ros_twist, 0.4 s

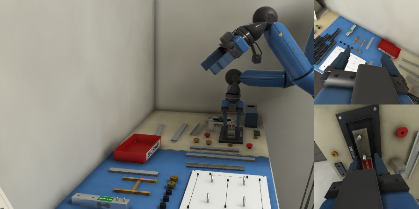R 464 -85 40, -1 3 -100, 100 9 0, 46. L 480 408 362, 68 33 -66, 43 -90 0, 94. Base. Camera 268 1574 497, 31 -93 -21, -95 -31 0

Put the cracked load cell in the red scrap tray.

right_twist: {linear: {x: 0.000, y: -0.001, z: -0.004}, angular: {x: 0.00, y: 0.00, z: 0.00}}
right_gripper: {position: 0.006}
left_twist: {linear: {x: 0.000, y: 0.000, z: 0.000}, angular: {x: 0.00, y: 0.00, z: 0.00}}
left_gripper: {position: 0.094}
cmd_vel: {linear: {x: 0.000, y: 0.000}, angular: {z: 0.000}}
